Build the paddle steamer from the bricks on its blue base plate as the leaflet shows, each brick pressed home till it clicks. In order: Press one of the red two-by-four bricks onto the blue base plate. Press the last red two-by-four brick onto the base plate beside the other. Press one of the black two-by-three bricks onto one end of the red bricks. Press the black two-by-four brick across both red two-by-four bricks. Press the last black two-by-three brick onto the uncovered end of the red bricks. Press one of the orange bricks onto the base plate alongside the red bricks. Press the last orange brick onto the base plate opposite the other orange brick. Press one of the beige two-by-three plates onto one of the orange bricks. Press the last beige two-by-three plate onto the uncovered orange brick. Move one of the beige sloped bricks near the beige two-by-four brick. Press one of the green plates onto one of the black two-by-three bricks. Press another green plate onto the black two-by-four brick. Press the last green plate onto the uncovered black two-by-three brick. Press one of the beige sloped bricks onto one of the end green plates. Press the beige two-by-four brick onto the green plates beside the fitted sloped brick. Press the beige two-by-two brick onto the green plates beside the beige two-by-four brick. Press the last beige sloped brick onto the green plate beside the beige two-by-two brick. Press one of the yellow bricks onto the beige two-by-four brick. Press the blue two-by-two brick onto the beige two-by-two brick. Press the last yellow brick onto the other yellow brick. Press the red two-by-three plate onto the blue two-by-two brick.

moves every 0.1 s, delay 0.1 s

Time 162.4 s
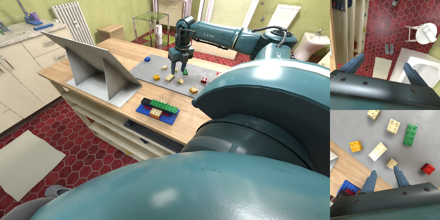C549 R521592401494599512592501538048e578540342 L353539285500600500454500411110e396508228 E452549

R524506548504519500500
R522514544504518500500e481506509
R518522536504515500500e482505508
R512522523504511500500
R505518511502507500500
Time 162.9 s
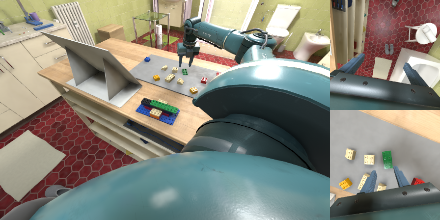C549 R533598423497598519600502507048e569543347 L353539285500600500454500411110e396508228 E452549

R501510503501503500500
hold
hold
hold
hold
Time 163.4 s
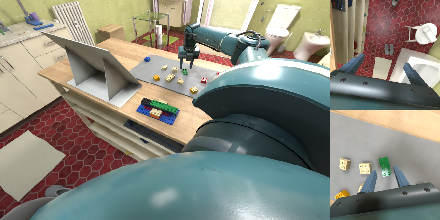C549 R534603426498598521600502500048e567544348 L353539285500600500454500411110e396508228 E452549

R500507500500500499500
R500514500
R500516500
R500513500
R500511499
